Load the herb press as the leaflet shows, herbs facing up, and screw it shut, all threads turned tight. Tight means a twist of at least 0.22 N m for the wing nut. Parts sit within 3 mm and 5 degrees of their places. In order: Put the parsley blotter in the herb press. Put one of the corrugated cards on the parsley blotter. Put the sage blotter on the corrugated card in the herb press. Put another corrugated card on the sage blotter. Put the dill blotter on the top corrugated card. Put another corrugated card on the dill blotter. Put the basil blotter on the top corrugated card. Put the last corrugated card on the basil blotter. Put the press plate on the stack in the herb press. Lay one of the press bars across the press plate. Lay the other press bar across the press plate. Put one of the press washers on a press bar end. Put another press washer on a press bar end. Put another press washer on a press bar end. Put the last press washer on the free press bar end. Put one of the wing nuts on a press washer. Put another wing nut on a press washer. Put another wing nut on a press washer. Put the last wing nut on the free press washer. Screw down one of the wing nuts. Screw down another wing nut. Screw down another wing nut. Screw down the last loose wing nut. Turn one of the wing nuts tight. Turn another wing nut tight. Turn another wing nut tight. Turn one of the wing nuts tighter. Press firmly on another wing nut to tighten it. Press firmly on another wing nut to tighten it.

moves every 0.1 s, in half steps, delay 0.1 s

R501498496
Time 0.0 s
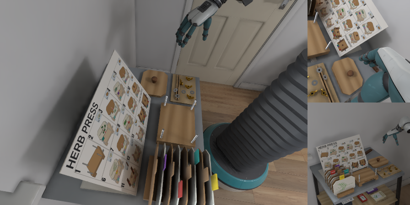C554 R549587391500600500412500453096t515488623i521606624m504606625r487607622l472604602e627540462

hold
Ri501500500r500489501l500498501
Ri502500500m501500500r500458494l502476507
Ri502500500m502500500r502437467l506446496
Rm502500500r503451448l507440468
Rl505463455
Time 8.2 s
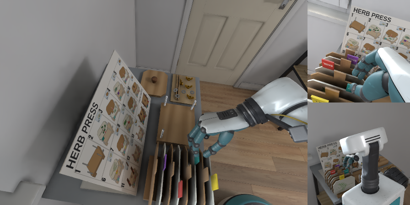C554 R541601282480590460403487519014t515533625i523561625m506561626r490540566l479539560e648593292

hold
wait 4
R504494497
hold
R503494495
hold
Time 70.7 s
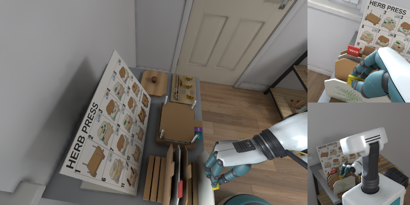C554 R551610266481590461403487519000t515539624i525552625m505553625r490540562l479540556e657603281

hold
Rr500501497l500501498
hold
hold
R502486498r499501499l500501498
R502472498
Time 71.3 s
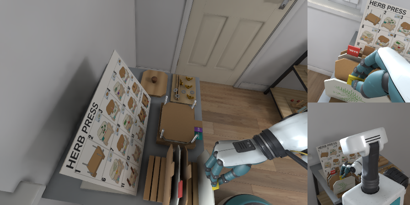C554 R551610266481590461403487519000t515539624i523553625m505553625r490541557l478541553e657603281

R506452497
R516436496r500502499
R533428493
R550428495504498499500
R555444500514490500500
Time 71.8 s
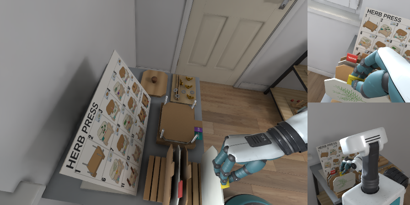C554 R554598266480590461403487519000t515539624i523553625m505553625r490543556l478542551e655601284

R550462509524484501500
R532488524539476503500
R515504534549470503500
R506514542553466501500
R502514544555462500500
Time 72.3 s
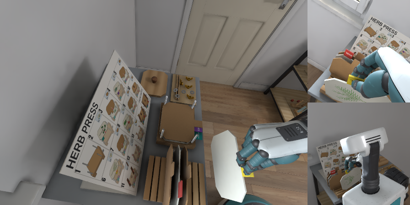C554 R564592271483597482401483500000t515539624i523553625m505553625r490543556l478542551e658597293

R502512546557462500500
R504510546554462498500
R504508546554462496500
R502504546554462496500
R502502546554460494500
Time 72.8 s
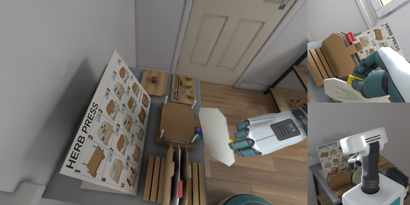C554 R564595285483596524408493462000t515539624i523553625m505553625r490543556l478542551e658595296

R503500548553460492500
R502498546553460490500
R502496546553460490500
R502494544551458489500
R502494544551458487500
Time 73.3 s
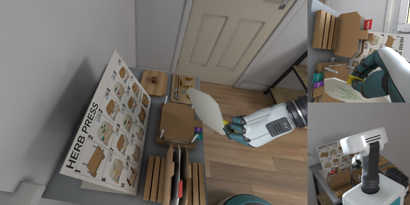C554 R564595299475578557427524436000t515539624i523553625m505553625r490543556l478542551e657594297

R502492542550458485500
R500490542548458483500
R500488540548456481500
R499486538548456481500
R499486536546456479500
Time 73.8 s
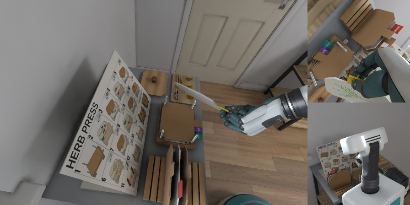C554 R564593311458554573459561432000t514539624i523552625m505553625r490543556l478542551e656592299

R499486535544458480500
R499486533543456478500
R500488530545456475500
R500486528543456474500
R500488526540456472500
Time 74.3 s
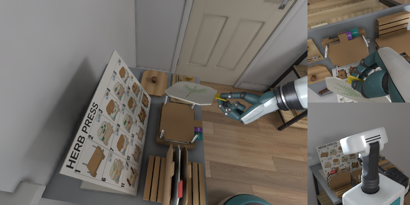C554 R562590321438535570497589454000t514539624i523552625m505553625r490543556l478542551e656591301

R500488526539458472500
R499490522535460473500
R500490514525470480500
R501492508518480487500
R501494504509490495500
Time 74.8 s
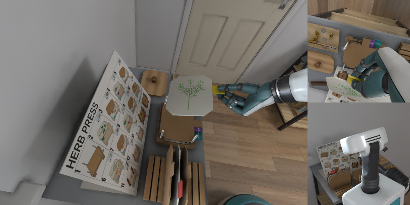C554 R561588327423531556529595487000t514539624i523552625m505553625r490543556l478542551e655589303

R500496500504496497500
hold
hold
hold
R502510498
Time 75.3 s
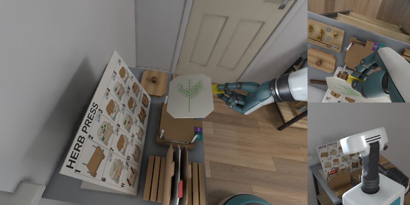C554 R561588327421531553532594493000t514539624i523552625m505553625r490543556l478542551e655589303

R502530500500500502500
R500560502501498504500
R500578502501498506500
R502588500501498506500
R502584500
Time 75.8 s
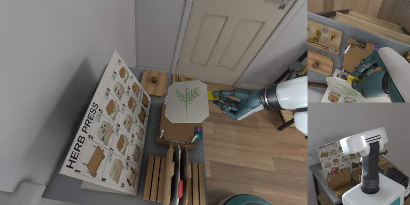C554 R561599328420530553531595493000t514539624i523552625m505553625r490543556l478542551e661592302

R502576498501498504500
R502570498
R502566498501500504500
R502562498
R502556498500500500500
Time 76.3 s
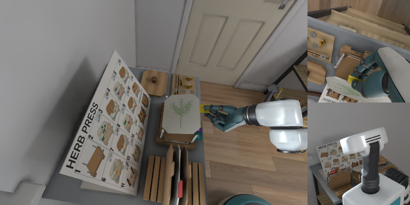C554 R561619328419527552528596494000t514539624i523552625m505553625r490543556l478542551e667599295

R502548498499500496500
R502534498498500488500
R502524498497500482500
R502514498497500480500
R502506498498500484500
